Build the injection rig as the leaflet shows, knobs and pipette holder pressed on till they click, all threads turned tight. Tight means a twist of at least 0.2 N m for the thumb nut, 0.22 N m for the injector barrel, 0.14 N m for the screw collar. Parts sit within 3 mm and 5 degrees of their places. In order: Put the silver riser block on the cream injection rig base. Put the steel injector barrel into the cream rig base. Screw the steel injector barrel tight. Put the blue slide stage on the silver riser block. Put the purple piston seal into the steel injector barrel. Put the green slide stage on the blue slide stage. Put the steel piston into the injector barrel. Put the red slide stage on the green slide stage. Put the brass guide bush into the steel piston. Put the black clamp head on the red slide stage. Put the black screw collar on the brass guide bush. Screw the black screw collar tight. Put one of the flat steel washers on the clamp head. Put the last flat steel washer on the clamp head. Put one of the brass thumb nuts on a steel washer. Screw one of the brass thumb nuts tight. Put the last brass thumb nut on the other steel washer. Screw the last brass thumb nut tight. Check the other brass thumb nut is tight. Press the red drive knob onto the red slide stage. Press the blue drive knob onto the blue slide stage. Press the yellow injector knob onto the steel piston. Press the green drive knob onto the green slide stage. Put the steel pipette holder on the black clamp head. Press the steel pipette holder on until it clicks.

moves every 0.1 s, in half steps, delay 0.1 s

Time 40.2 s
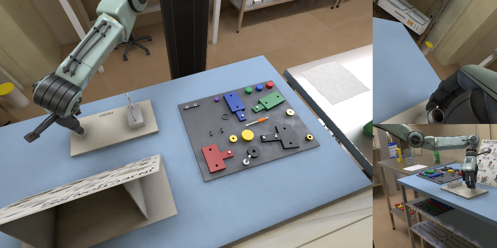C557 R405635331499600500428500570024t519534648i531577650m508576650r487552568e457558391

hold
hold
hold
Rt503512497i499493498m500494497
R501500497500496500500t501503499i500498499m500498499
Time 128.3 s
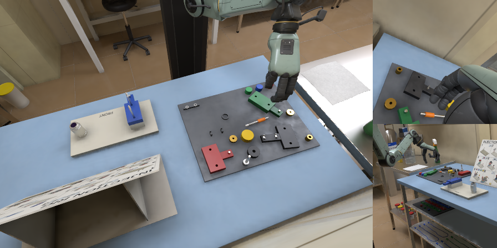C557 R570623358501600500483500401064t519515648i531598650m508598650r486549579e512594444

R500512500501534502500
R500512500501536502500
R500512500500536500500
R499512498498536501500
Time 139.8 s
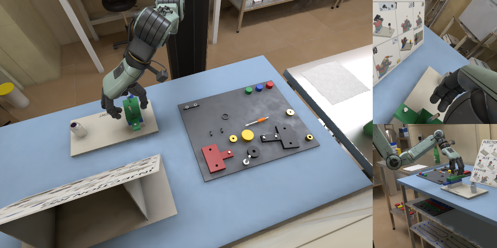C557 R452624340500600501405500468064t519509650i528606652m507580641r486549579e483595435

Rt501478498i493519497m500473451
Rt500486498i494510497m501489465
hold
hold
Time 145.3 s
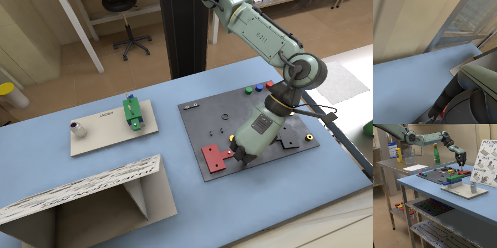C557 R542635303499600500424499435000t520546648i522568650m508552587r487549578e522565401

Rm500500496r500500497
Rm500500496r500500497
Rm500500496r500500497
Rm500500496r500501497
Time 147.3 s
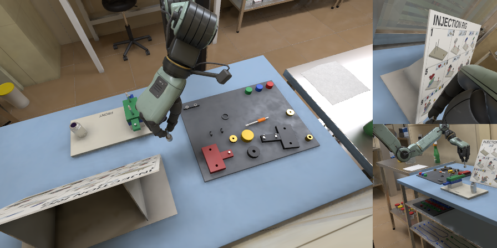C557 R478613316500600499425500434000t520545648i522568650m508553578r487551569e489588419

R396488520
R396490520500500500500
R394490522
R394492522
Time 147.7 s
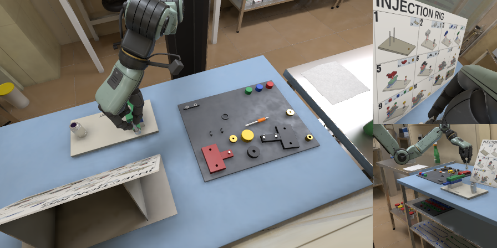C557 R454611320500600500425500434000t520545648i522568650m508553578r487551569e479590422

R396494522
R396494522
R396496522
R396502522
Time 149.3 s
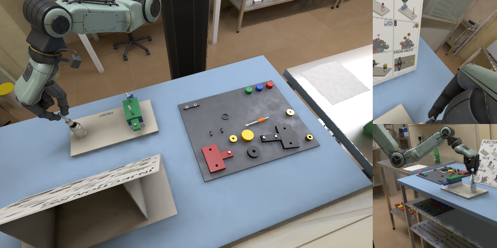C557 R404616331499600499425499434000t520545648i522568650m508553578r487551569e462589427

R504514505
R501510502498500501500
R500510500
R500508500
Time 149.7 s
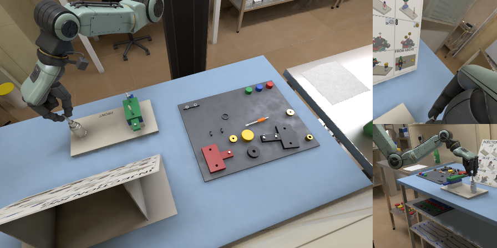C557 R404619332498600496425496434000t520545648i522568650m508553578r487551569e463591429

R500504500
hold
hold
R500516500
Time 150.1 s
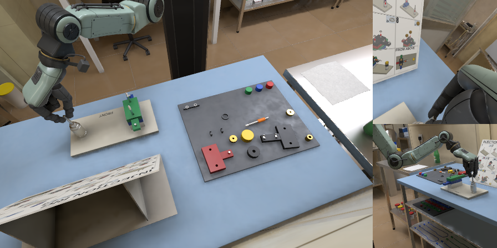C557 R404620332498600496425496434000t520545648i522568650m508553578r487551569e463591430

R500530500
R501532502
R500524500
R500514500
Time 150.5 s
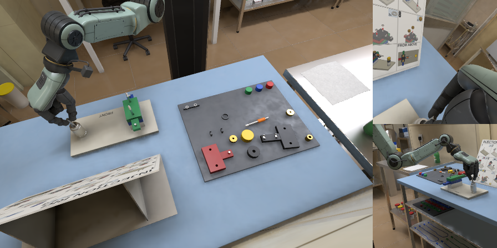C557 R404625332498600496425496434000t520545648i522568650m508553578r487551569e464592431

hold
hold
hold
Rt502505499i501495499
Rt500502500i500498500
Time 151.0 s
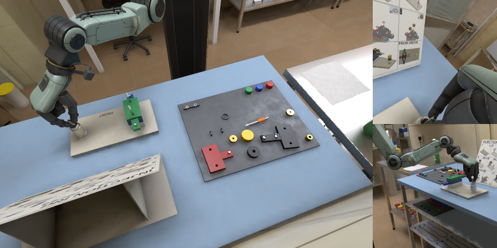C557 R404626332498600496425496434000t520545648i522568650m508553578r487551569e464592431

Rt500499500i500501500
hold
Rt500499499i500501499
Rt500499500i500501500
R500498500t500497500i499503500
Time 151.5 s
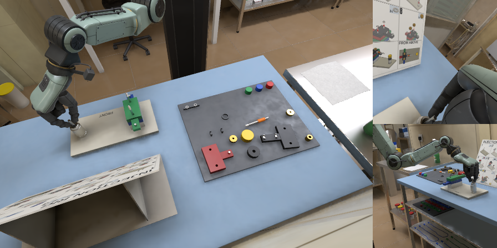C557 R404627332498600496425496434000t520544648i522569650m508553578r487551569e464592431

Rt500494500i499506500m500500502r500499503
Rm500499506r500499506
Rt500496500m500499505r500498507
Rr500499506
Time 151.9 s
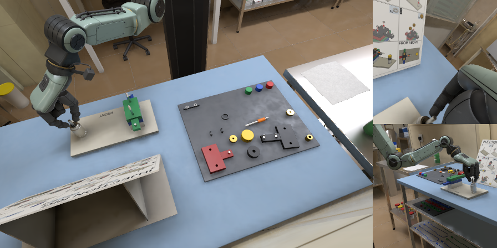C557 R404626332498600496425496434006t519538648i521575650m509552582r487549573e464592431

Rm499500503r500499505
R500498500
Rm500500503
R500498500m500500503
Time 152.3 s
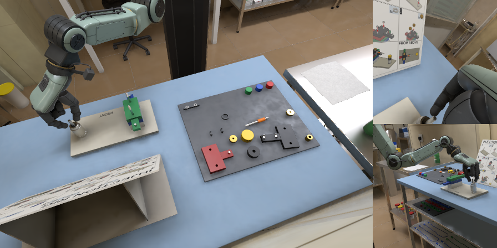C557 R404626332498600496425496434008t519537648i521576650m508552585r487548579e464592431

hold
Rm500500503
R502498499m500501502
R502490499
R500480500
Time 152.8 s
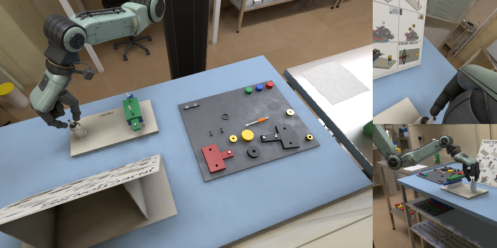C557 R404625331498600496425496434008t519537648i521576650m508553589r487548579e464592431

R500472500
R500470500
R500482500
hold
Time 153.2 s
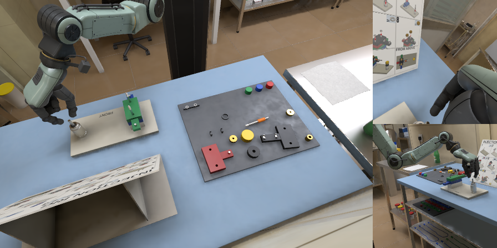C557 R404620332498600496425496435008t519537648i521576650m508553589r487548579e463591430

R500500500
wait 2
Rt500494502i500507502m500500505
Rt500480503i499524503m499501522
Rt500464502i506537502m497525549
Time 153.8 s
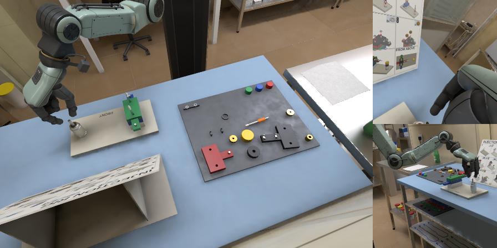C557 R404620332498600496425496434019t519530650i520585652m508552597r487548579e463591430

Rt500459498i506535499m499559553
Rt500469496i509526496m501561534
Ri506513497m503542510
Rm502523500
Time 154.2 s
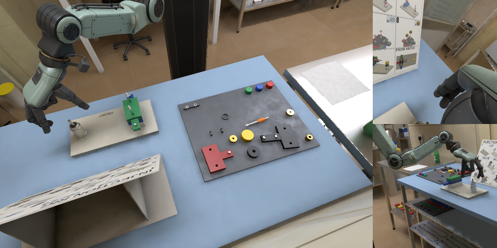C557 R404620331498600496425496434110t519489648i529623650m508614650r487548579e463591430

hold
hold
R508480499500494500500t500505501i500498501m500499500
R519460499500488500500t500509501i500494501m500494500
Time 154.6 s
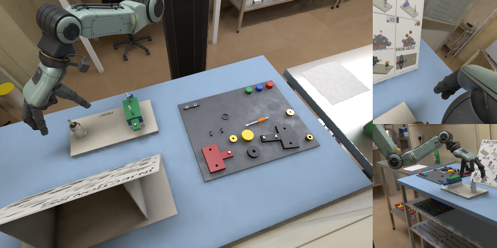C557 R405618331498600496426496433115t519488648i531625649m508625650r487548579e463591430

R543452499500484500500t500509501i500494501
R567456500502480499500i500497499m500495500
R585466501502478499500i500502498m500495500
R595474504502476499500
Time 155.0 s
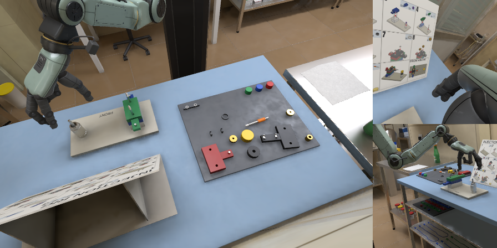C557 R419609331499600496436496423101t519497649i530617651m508618650r487548579e466592430

R597482509502476499500i500498499
R598488511501476497500
R600492512503474497500
R600496510504474498500
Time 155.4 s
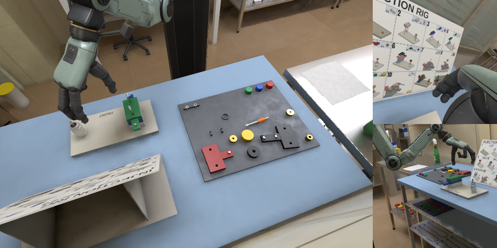C557 R441605334500600496452497412099t519497649i530615650m508616650r487548579e473595434

R600500506502474499500
R601504499501472497500
R599508489502472499500
R597512477502472499500
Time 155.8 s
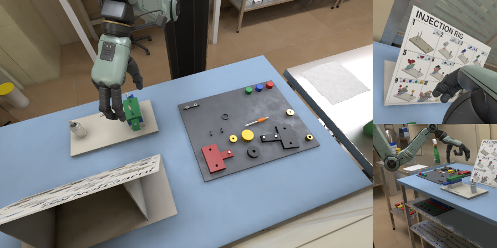C557 R463606334499600497471497404099t519497649i530615650m508615650r487548579e479596437

R595514467501472497500
R589516459501474497500
R587518453502474499500
R585520449502474499500
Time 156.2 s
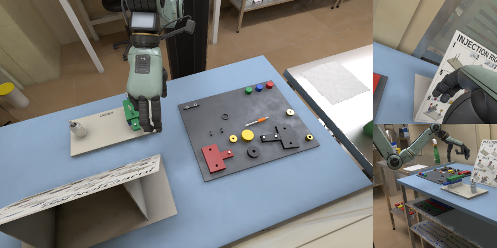C557 R483609325500600499492499400099t519497649i530615650m508615650r487548579e483594431

R582522448499476498500
R582526448499478498500
R581530451499478498500
R580536454499478498500
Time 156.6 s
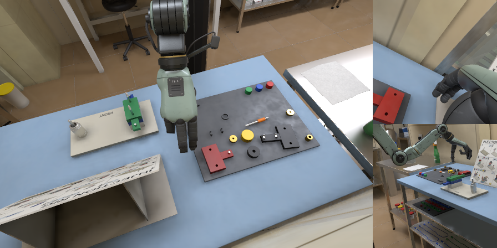C557 R502615314500600500510500401099t519497649i530615650m508615650r487548579e488590423

R573544461497478499500
R561548470497480499500
R542550480497482499500
R524548490499486498500
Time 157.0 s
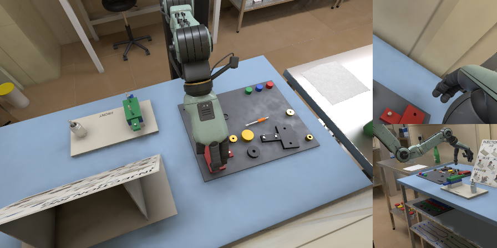C557 R516626307500600501526501403099t519497649i530615650m508615650r487548579e492587418

R509530496499492498500
hold
hold
hold
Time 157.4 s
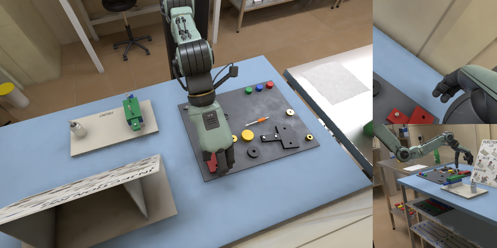C557 R517630307500600500530500404099t519497649i530615650m508615650r487548579e492587418

R500524500498500501500
R498548501
R498556501498502501500
R500550500
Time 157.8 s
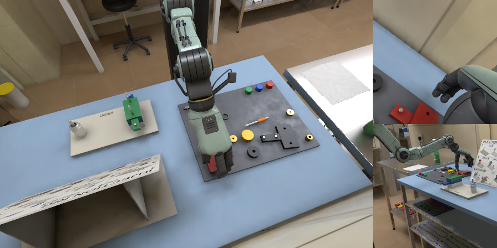C557 R517638307500600499529500404099t519497649i530615650m508615650r487548579e492588419

R501540502
R500528500
R500514500
R500504500
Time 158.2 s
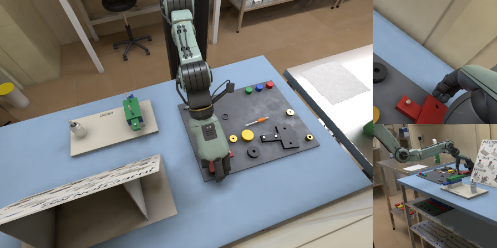C557 R517645307500600499529499404099t519497649i530615650m508615650r487548579e492588420

hold
hold
Rt500503500i500495500m500496500
Rt500505500i500494500m500495500
Rt500505500i500494500m500495500
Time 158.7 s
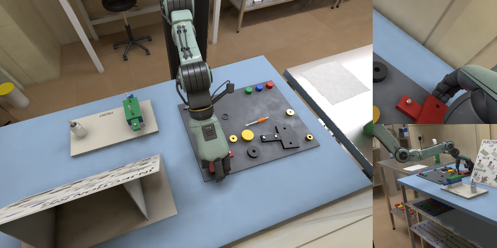C557 R517645307500600499529499404092t519500649i530611650m508612650r487548579e492588420

Rt500505500i500494500m500495500
Rt500504500i500494500m500495500
Rt500504500i500494500m500495500
Rt500504500i500499500m500495500
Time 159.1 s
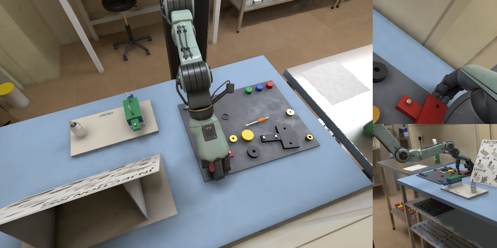C557 R517645306500600499529499404082t519505649i531606650m508606650r487548579e492588420

Rt500501500i500498500m500499500
Rt500508500i500495500m500497500r500500499
Rt501515500i500491500m500494499r500500496
Rt501520500i499489500m500491499
Rr500500496
Rt501520499i499488500m500490499r500500497
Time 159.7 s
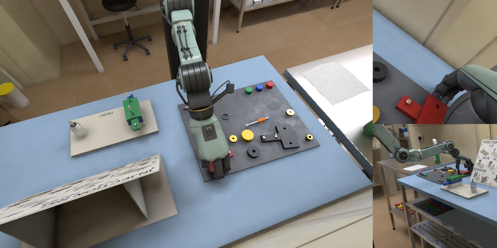C557 R517645307500600499529499404080t520506649i531605650m508605649r487548575e492588420

Rr500500497
Rr500501497
Rr500501497
hold
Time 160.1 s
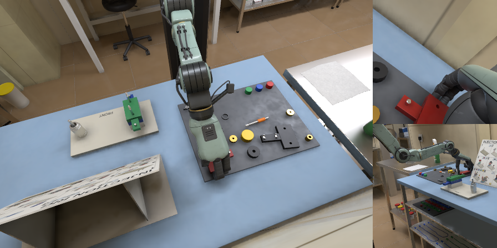C557 R517645307500600499529499404080t520506649i531605650m508605649r487549571e492588420

R496486502r500501497
R493464505
R479444513
R458434524r500502499
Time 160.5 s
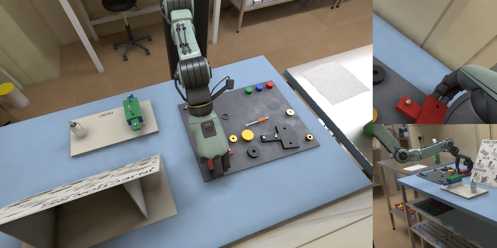C557 R515638308500600499529499404080t520506649i531604650m508605649r487550569e491589421

R437434535503498501500
R424438542
R420442546
R419448549
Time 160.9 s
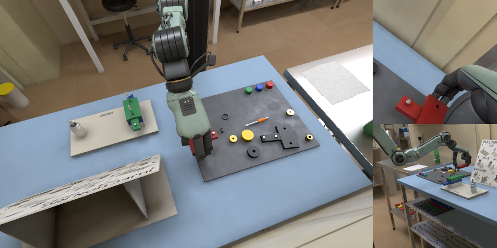C557 R499624317500600499529499404080t520506649i531604650m508605649r487552568e485592427

R417452550
R412456550502498499500
R410460550
R410462550
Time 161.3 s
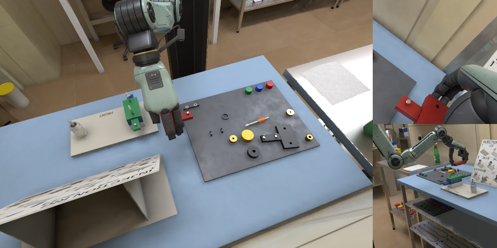C557 R481614328500600498530498405080t520506649i531604650m508605649r487552568e478594433

R409466553
R409472553
R413480551
R420490546
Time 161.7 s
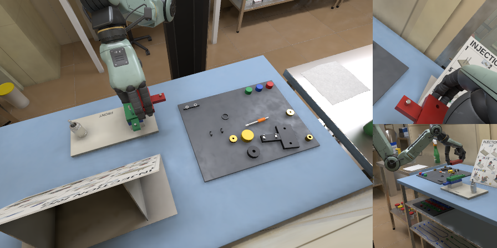C557 R461608339500600499530499405080t520506649i531604650m508605649r487552568e472595437

R435504536503498501500
R454520526
R474522515
R492512506
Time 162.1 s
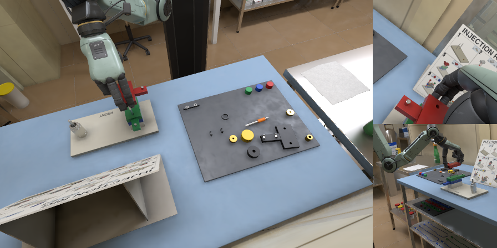C557 R450611345500600499531499405080t520506649i531604650m508605649r487552568e469596440

hold
hold
hold
R498506501500502496500
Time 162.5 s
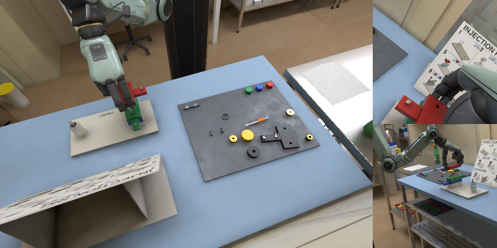C557 R450611346500600500531500405080t520506649i531604650m508605649r487552568e469596440

R499516503500502494500
R499516503
R498512501499500498500
R500510500
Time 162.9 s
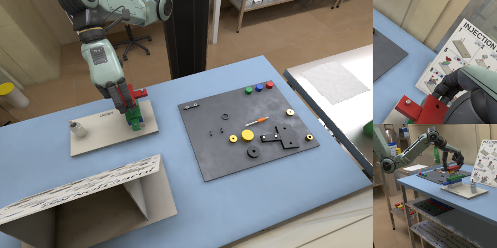C557 R450615346503600499530499405080t520506649i531604650m508605649r487552568e469597442

R500508500
R500504500
hold
hold
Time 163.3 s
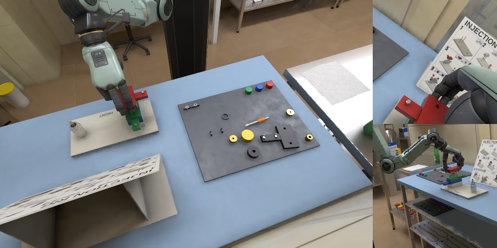C557 R450616346503600499530499405080t520506649i531604650m508605649r487552568e470597442

hold
R503514501
R503528501
R500534500
R500534500
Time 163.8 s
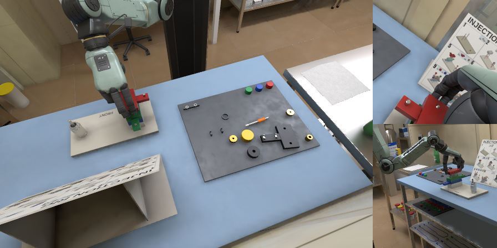C557 R450621346503600500530499405080t520506649i531604650m508605649r487552568e471597444

R500528500
R500520500
R501510502
hold
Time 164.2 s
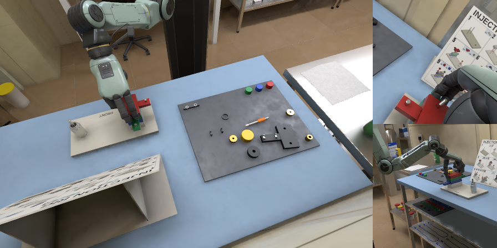C557 R450626346503600499530499405079t520506649i531604650m508605649r487552568e471598445

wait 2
R500502500t500510500i500494500m500495500
Rt500501500i500500501m500499500
Rt500499500i500501500m500501500
hold
Rt500499500i500501499m500501500
Ri500501500m500501500
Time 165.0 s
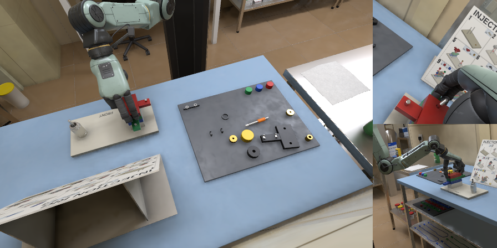C557 R450626346503600499530499405083t519504648i531606650m508606649r487552568e472598446

Rt500496500i500505500m500505500r500500501
R500498500t500496500i500506500m500505500r500498505
Rt500497500i500504500r500497508
Rr500497508
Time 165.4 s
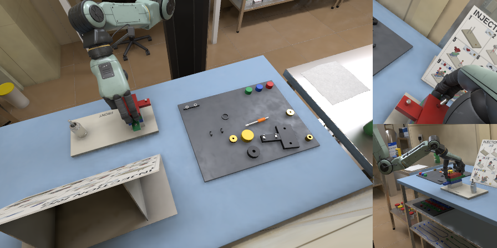C557 R450626346503600499530498405093t519500648i531612650m508611649r487550573e472598446

Rt500501500r500499506
R500498500r500500504
hold
Rr500500501
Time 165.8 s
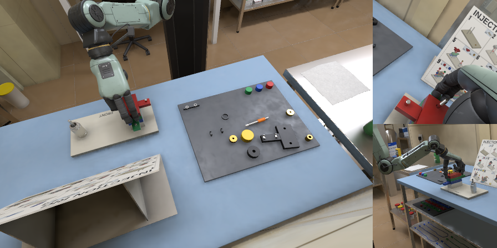C557 R450626346503600499530498405092t519500648i531612650m508612649r487549579e472598446

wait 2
R500474500t500505500i500495500m500496500
R500448500t500509500i500491500m500493500
R508428499t500511500i500489500m500490500
R523420497t500511500i500489500m500489500
